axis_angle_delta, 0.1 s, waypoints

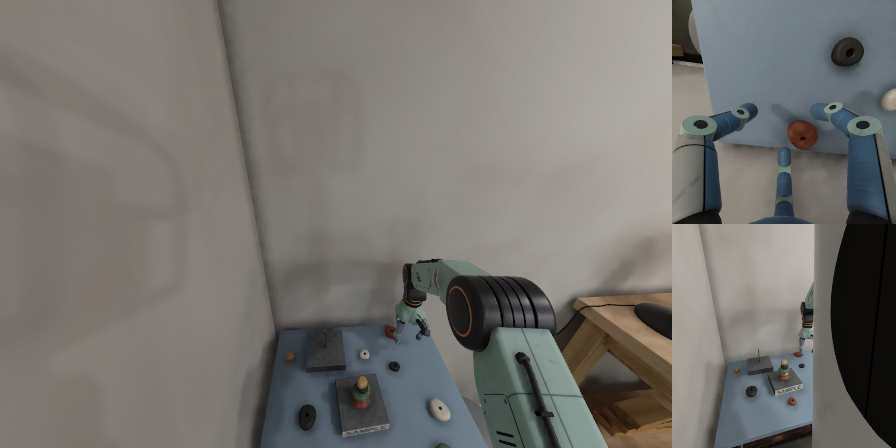R 598 -32 850, 1 0 -100, 31 95 0, 68, tips 0 -42 147, 36 21 147, -36 21 147. Base. Camera 65 210 1535, 90 0 -44, 0 -100 0

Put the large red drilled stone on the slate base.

position: 0.0 0.1 0.0; rotation: 0.00 0.00 1.00 1.3; gripper: 6.8; thumb: 0.0 0.0 0.0; index: 0.0 0.0 0.0; middle: 0.0 0.0 0.0
base: 0.0 0.0 0.0
